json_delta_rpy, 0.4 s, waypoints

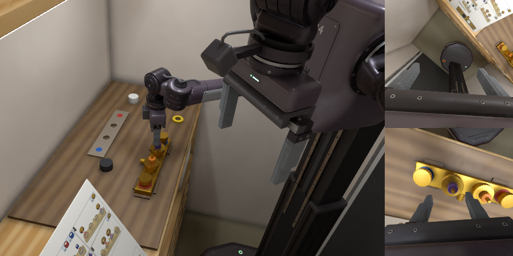R 341 -307 114, 0 0 -100, 13 99 0, 62. L 353 229 532, 0 0 -100, 19 -98 0, 110. Base. Camera 564 512 809, -31 -73 -61, -94 31 11

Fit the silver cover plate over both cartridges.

{"right": {"position": {"x": 27.1, "y": -32.7, "z": 14.3}, "rotation": {"roll": -2.6, "pitch": -0.8, "yaw": 47.1}, "grip": 0.68}, "left": {"position": {"x": 1.1, "y": 0.9, "z": -0.5}, "rotation": {"roll": -0.3, "pitch": -0.2, "yaw": 0.0}}}
